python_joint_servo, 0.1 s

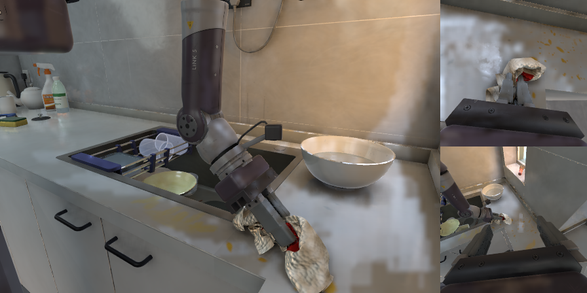R joints -10 3 53 107 113 52 11, 400 39 1150, 33 80 -50, 94 -32 10, 94. L joints 39 47 85 52 141 50 -4, 398 327 843, 72 -3 -69, -4 -100 0, 10. Torso joints 870. Camera 490 -2 1097, -51 80 -33, 84 54 -1
right.servo_j([-0.181, 0.058, 0.922, 1.875, 1.970, 0.915, 0.187])
right.gripper.move(0.094)
left.servo_j([0.684, 0.823, 1.477, 0.914, 2.466, 0.868, -0.070])
left.gripper.move(0.010)
torso.move(0.870)

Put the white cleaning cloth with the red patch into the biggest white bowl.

left.servo_j([0.683, 0.825, 1.476, 0.913, 2.466, 0.866, -0.069])
left.gripper.move(0.005)
